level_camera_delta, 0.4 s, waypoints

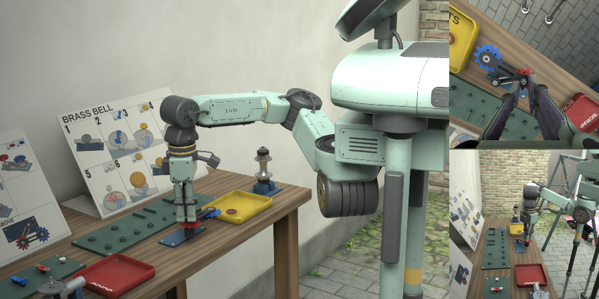R -116 594 1392, 0 100 0, -9 0 -100, 15. Camera 675, -1 30 95, 100 4 0

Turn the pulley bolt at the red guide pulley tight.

R504500505500608500485
